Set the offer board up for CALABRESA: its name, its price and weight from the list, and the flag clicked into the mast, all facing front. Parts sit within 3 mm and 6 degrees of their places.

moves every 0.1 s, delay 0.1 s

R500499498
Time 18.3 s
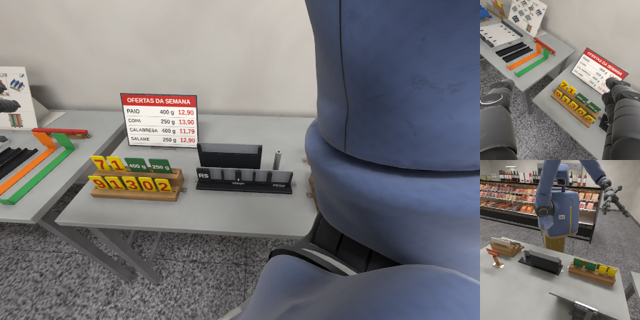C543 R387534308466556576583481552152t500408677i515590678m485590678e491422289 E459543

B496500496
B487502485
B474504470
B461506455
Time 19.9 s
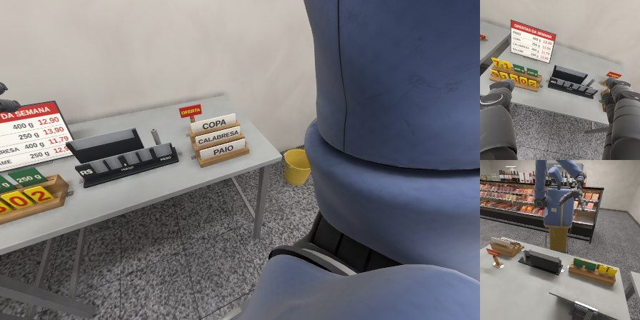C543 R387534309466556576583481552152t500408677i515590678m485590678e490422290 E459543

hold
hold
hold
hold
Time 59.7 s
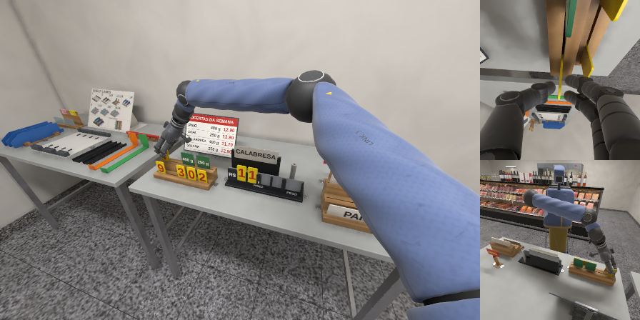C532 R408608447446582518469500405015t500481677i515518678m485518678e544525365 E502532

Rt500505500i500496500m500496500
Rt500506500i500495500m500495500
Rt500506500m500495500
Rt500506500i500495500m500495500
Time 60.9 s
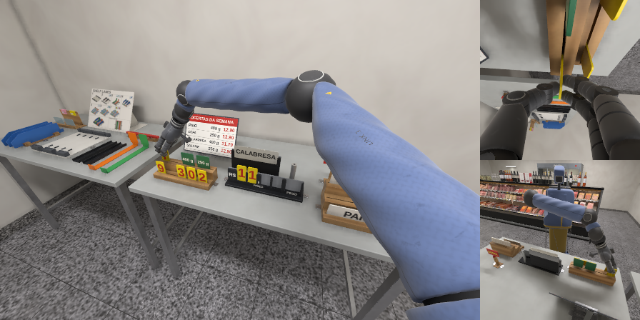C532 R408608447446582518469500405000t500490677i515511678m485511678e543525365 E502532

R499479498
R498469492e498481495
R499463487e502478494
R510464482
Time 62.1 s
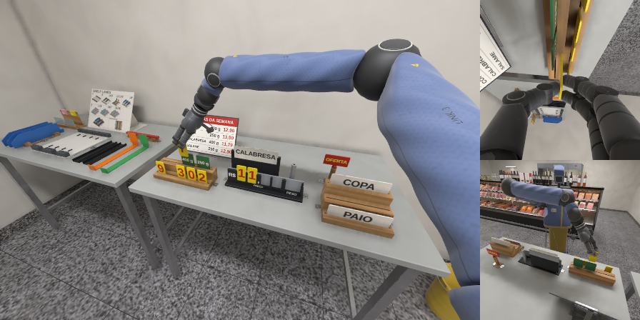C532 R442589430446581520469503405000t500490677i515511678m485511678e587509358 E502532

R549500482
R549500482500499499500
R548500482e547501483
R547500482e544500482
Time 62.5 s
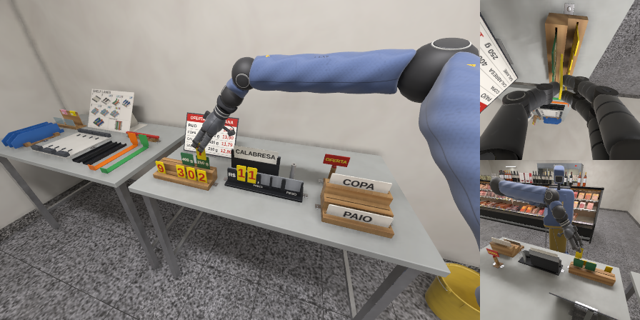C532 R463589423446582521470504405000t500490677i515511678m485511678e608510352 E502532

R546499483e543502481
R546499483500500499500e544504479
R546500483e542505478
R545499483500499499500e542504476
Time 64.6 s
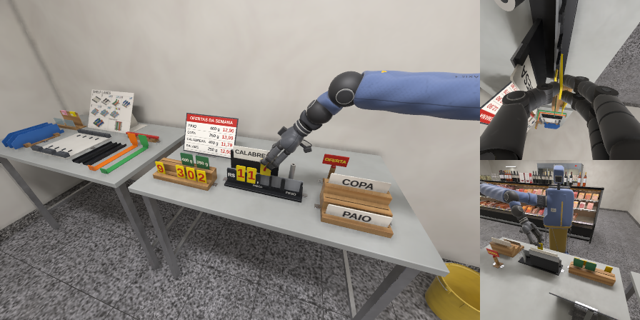C532 R526597406447582522471507405000t500490677i515511678m485511678e658518319 E502532

R498498499
hold
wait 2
R500502500502500500500
R500505502503500499500
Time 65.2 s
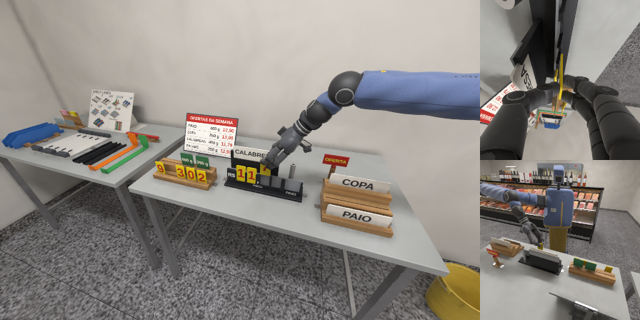C532 R526597406447582522471507405000t500490677i515511678m485511678e658519319 E502532

R501505503
R500502503
R500501503
R500502502501501500500
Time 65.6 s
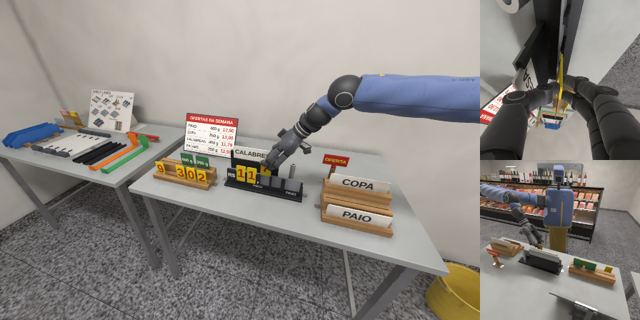C532 R527599407448582524471509405000t500490677i515511678m485511678e658519320 E502532

R499504500504503499500
R499506498506506499500
R499507498507507499500
R499507499507507498500
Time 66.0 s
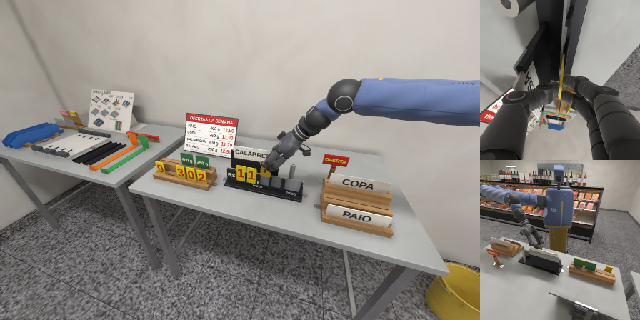C532 R527602408450581532466515407000t500490677i515511678m485511678e660521319 E502532

R498507499507507498500e501501499
R498508499507507498500
R499510500505505499500
R499513500502503499500
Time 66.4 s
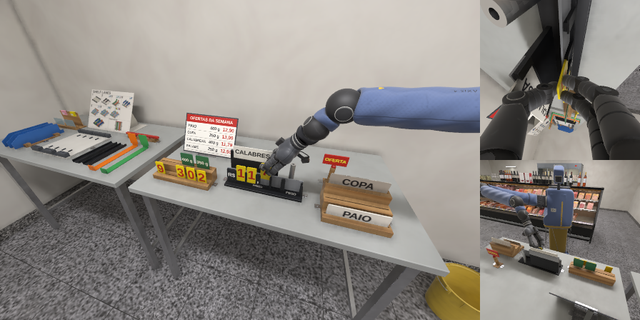C532 R527605408456578544457525413000t500489677i515511678m485511678e660522320 E502532

R499515501502503499500
R498513500504504499500
R499509499506505498500
R499506498506505498500
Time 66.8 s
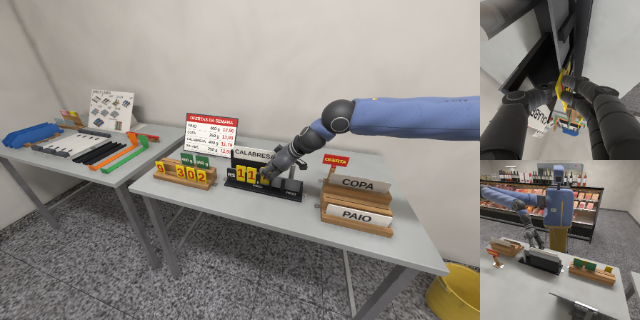C532 R527611409459577549453528416000t500489677i515511677m485511677e659524321 E502532

R499504499
R499501500
Rm500493498
hold
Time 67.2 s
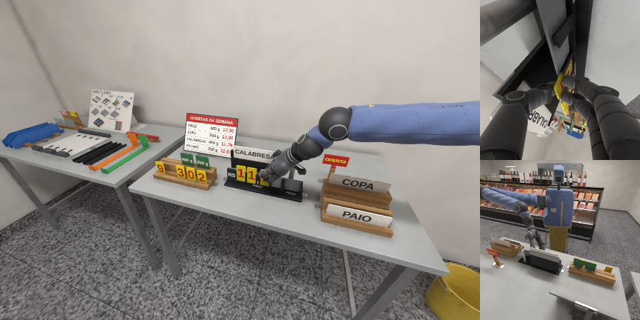C532 R527613409461576553451532419000t500488677i515511677m485511677e659525322 E502532

Rt500510496i500493498m500494498
R499499500t500503498i500498499m500498499
Rt500499500i500501500m500501500
Rt500498500i500502500m500502500
R499496500t500497500i500503500m500503500
R499487499t500496500i500504500m500504500
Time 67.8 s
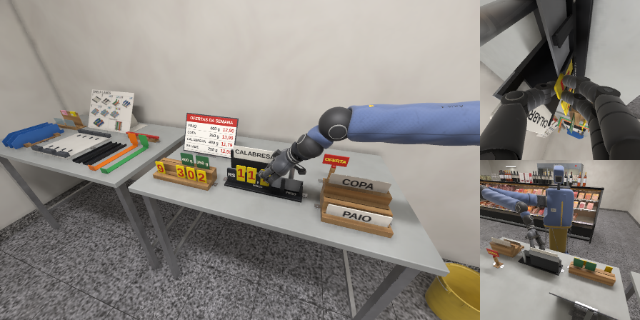C532 R527612409462575553451532419006t500486678i515514678m485514678e658525322 E502532

R497477499t500494499i500506500m500506500e500488496
R487470501499500500500t500496499m500504500e493482502
R475470504498499500500i500501500m500501500e483481511
R460481508497498501500e471486523
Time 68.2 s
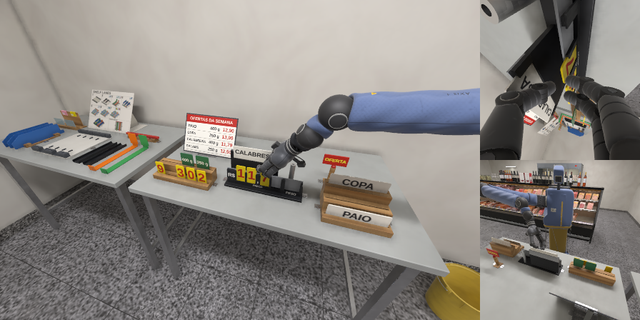C532 R522602410461576552451531418016t500481677i515519678m485518678e654518324 E502532

R449492511497498501500e463491531
R444498511496497501500i500499501e458495534
R444498511496497501500e458497532
R445497511497497502500e458499530
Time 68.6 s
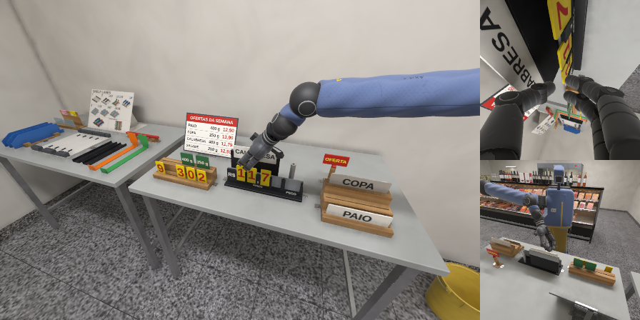C532 R500600414458578546454525415015t500481677i515518678m485517678e636513337 E502532

R444498510497497502500e457501529
R444499510496497501500e457502527
R444499511496497501500e456503525
R445498511497498502500e455504523
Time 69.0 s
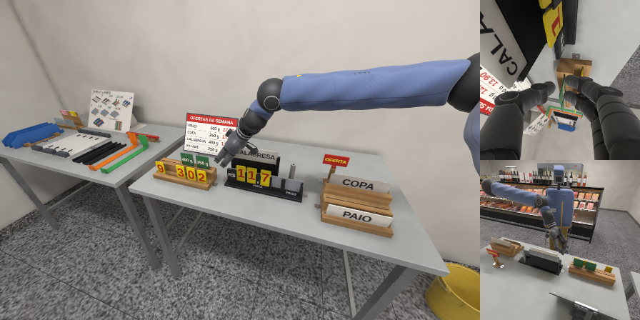C532 R477600419454580539458519411014t500481677i515518678m485517678e616513349 E502532

R445498511497498502500e455505521
R445498511497497502500e453506520
R444498511497497502500e452506518
R444498511497497502500
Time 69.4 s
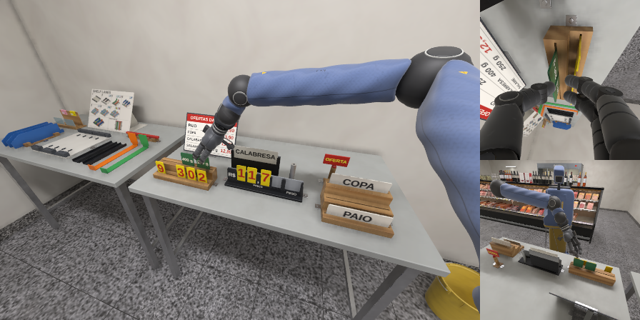C532 R453600424451581533461513409014t500481677i515517678m485517678e596514358 E502532

R444498510496497501500
R445498511496498501500
R445498511497498502500e449507510
R445499511497497502500
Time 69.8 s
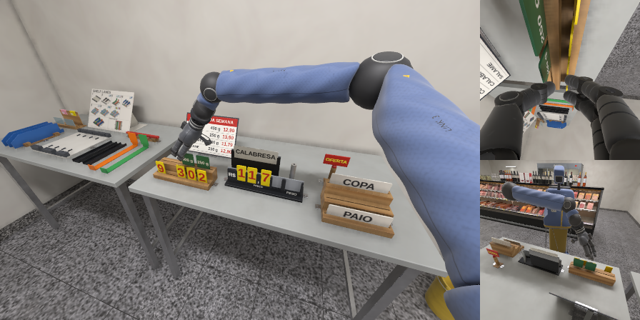C532 R430600429449582525464506407014t500481677i515517678m485517678e574516363 E502532

R445499510497497502500
R448506510497498502500
R454512509498498501500
R470519506499499501500
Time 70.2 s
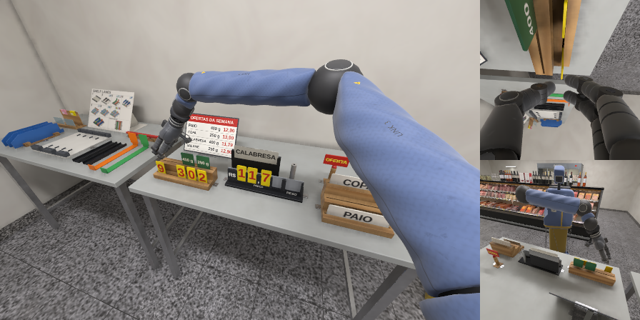C532 R408603434446582518468500405014t500481677i515517678m485517678e551521365 E502532

R487520502
R498514500
hold
hold
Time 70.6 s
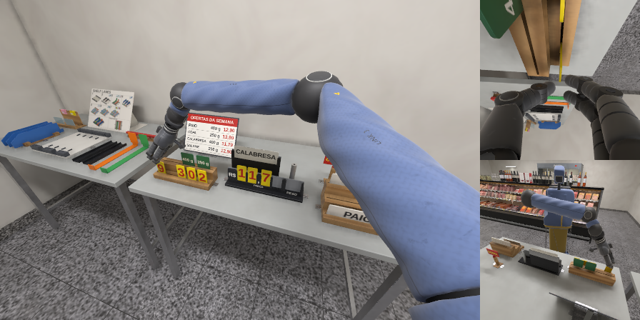C532 R405609434446582518468500405014t500481677i515517678m485517678e548526366 E502532

hold
hold
hold
R501499499
R501500499
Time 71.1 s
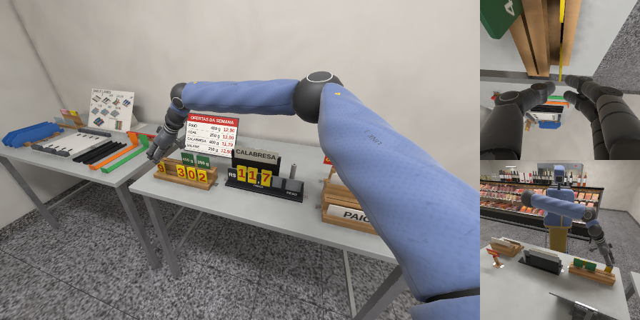C532 R405609434446582518468500405014t500481677i515517678m485517678e548526366 E502532

hold
hold
hold
R499505499e497502500
R499511499
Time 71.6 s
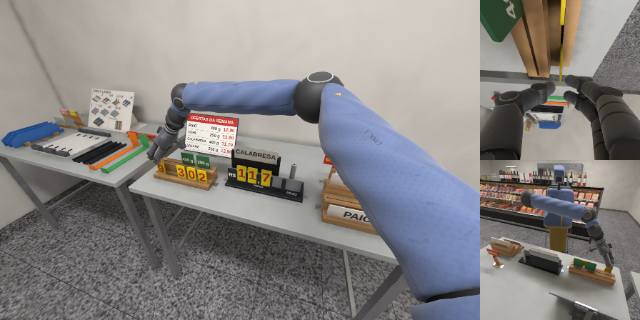C532 R405609434445582518468500405014t500481677i515517678m485517678e548526366 E502532

R499514499
R500514499
R500513499
R500511499
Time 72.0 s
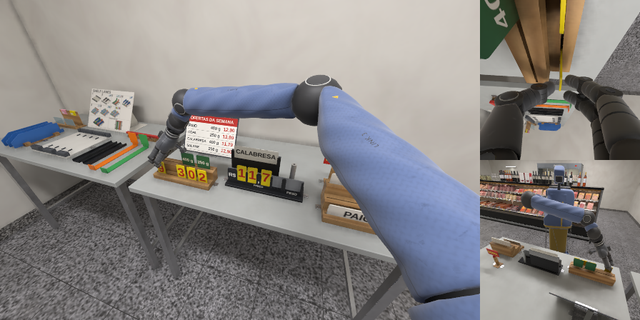C532 R405616434446582518468500405014t500481677i515517678m485517678e548529367 E502532

R499506499
hold
hold
hold
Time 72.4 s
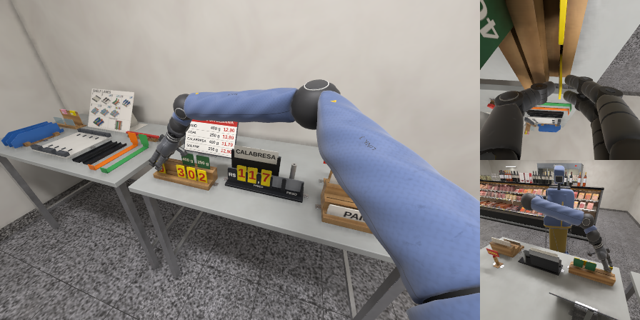C532 R405618434445582518468500405014t500481677i515517678m485517678e548530367 E502532

hold
Rt500504500i500495500m500497501
Rt500505500i500494500m500496501
Rt500505500m500496500
Rt500505500i500494500m500494500
Rt500505500i500494500m500494500
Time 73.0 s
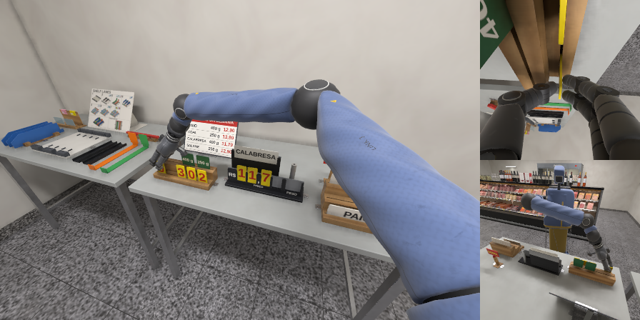C532 R405618434445582518468500405005t500485677i515512678m485514678e548530367 E502532

Rt500505500m500495500
Rt500502499i500497499m500498499
Rt500507497i500494497m500496498
Rt500511494i500491495m500492496
Rt500512494i500490495
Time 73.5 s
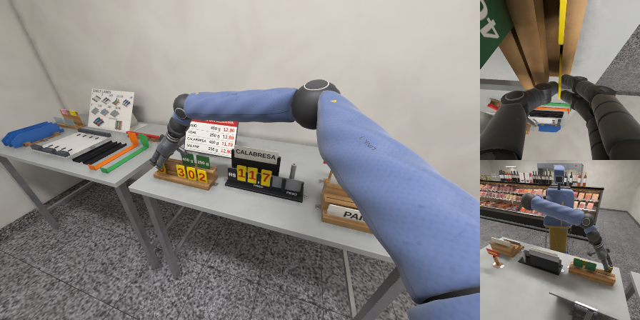C532 R405618434445582518468500405000t500488677i515509679m485510678e548530367 E502532

R500497499t500512494i500490495m500491496
R500489498t500512495i500489496
R499480498
R498470495
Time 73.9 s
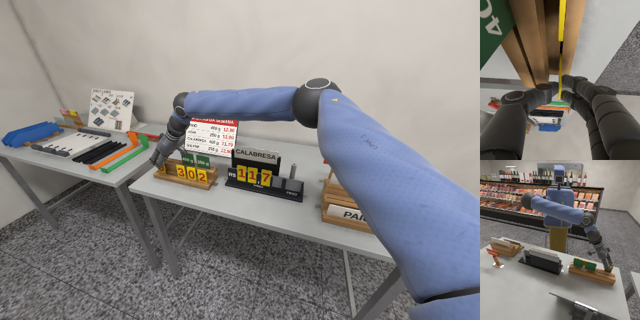C532 R405614434445582518468500405000t500488676i515509678m485510678e549528366 E502532

R497464491
R498459487501499499500
R502458485e505473493
R517465484
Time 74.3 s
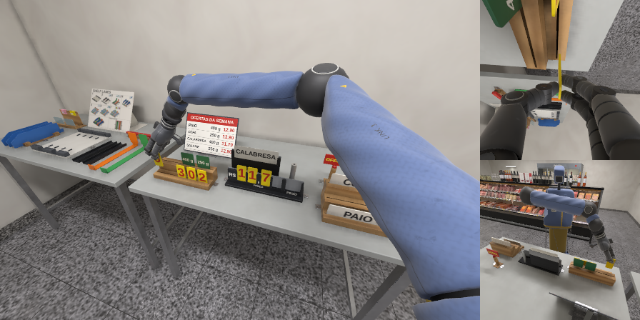C532 R405598430446582519469501405000t500488676i515509679m485510678e550518364 E502532

R534474484
R547486486500500500500
R552496487
R552501488500499500500e553499495
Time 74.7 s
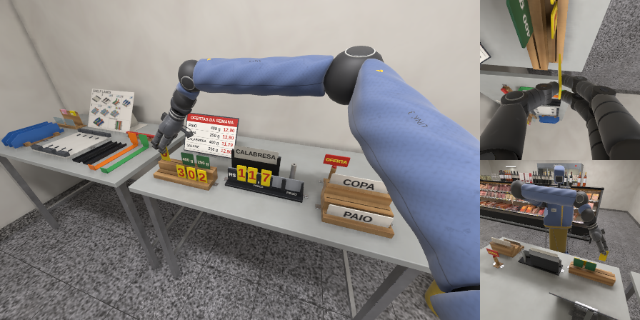C532 R423591424446582520468502405000t500488676i515509679m485510678e570513363 E502532

R550500488
R550499487500499499500
R549500488
R549500488500499499500
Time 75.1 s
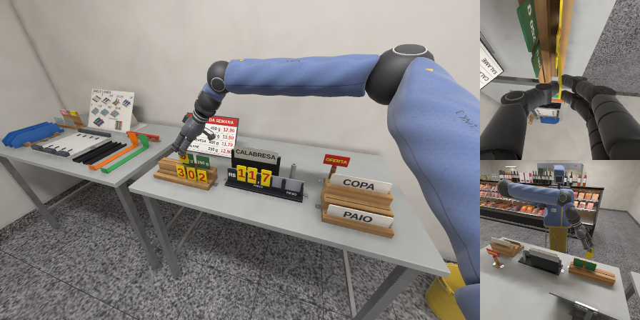C532 R444591419446582520469503405000t500488676i515509679m485510678e591513359 E502532

R549500488e546501486
R549499488e546500484
R548499488500500499500e545502483
R548500488e544504482
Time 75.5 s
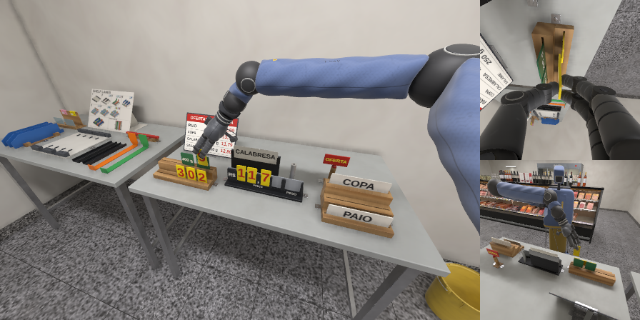C532 R466591414446582521469504405000t500488676i515509679m485510678e611513352 E502532

R547500489500499499500e542504481
R546500489e542504479
R546500489e541505478
R546499489e540507477
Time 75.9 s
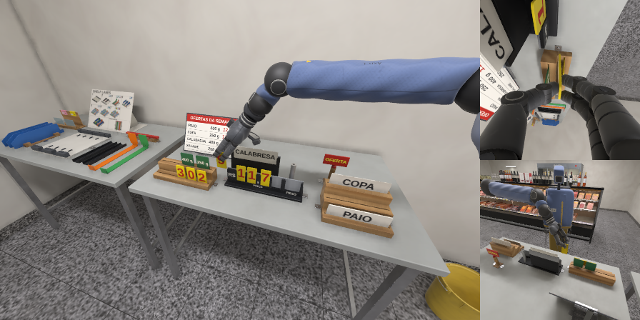C532 R486592410446582521470505405000t500488676i515509679m485510678e630514342 E502532

R545498489501500499500e539505475
R545499488e537505474
R544498489e536506473
R544499489e536508472
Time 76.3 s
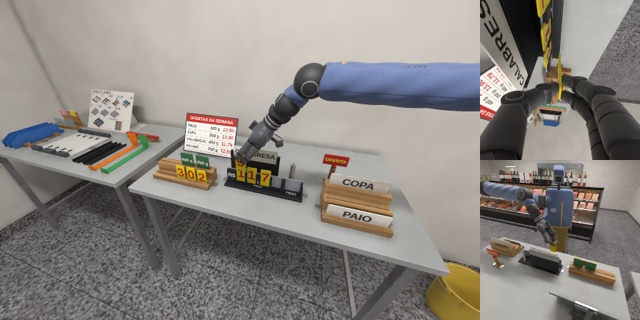C532 R506591406447582522470506405000t500488676i515509679m485510678e646516331 E502532

R544500489500499499500e535508471
R544499490e533506470
R543499489
R543500491
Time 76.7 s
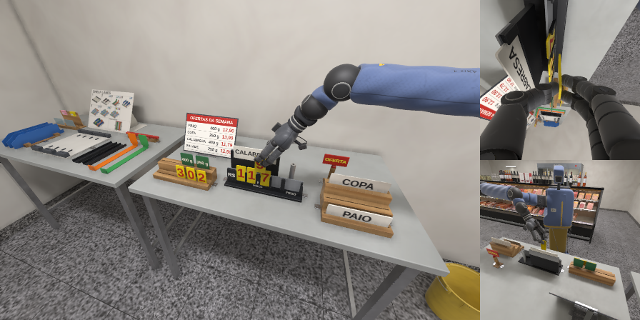C532 R525592401447582522471507405000t500488676i515509679m485510678e659518318 E502532

R540503493
R528510499500499500500
R515514504e508508493
R505510505500500499500
